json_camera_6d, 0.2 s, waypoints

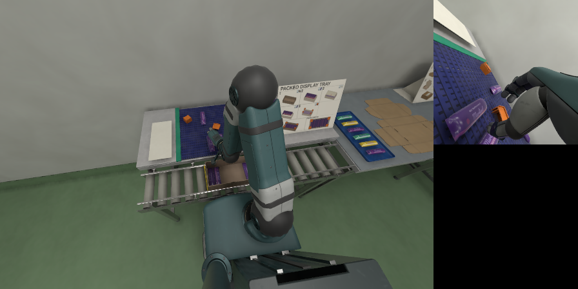R -17 -35 838, -2 4 100, -53 -85 2, 50, tips 15 14 124, 21 79 126, 4 79 125. Base. Head -7 56. Camera 1610, 0 -56 -83
{"arm": {"position": [-0.017, -0.035, 0.838], "rotation": [-0.850, 0.526, -0.039, -0.527, -0.850, 0.022], "gripper": 0.050, "thumb": [0.015, 0.014, 0.124], "index": [0.021, 0.079, 0.126], "middle": [0.004, 0.079, 0.125]}, "base": [0.000, 0.000, 0.000], "head": [-0.121, 0.976]}

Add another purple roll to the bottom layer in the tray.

{"arm": {"position": [-0.018, -0.033, 0.850], "rotation": [-0.834, 0.552, -0.001, -0.552, -0.834, -0.015], "gripper": 0.050, "thumb": [0.015, 0.014, 0.124], "index": [0.021, 0.079, 0.126], "middle": [0.004, 0.079, 0.125]}, "base": [0.000, 0.000, 0.000], "head": [-0.121, 0.976]}
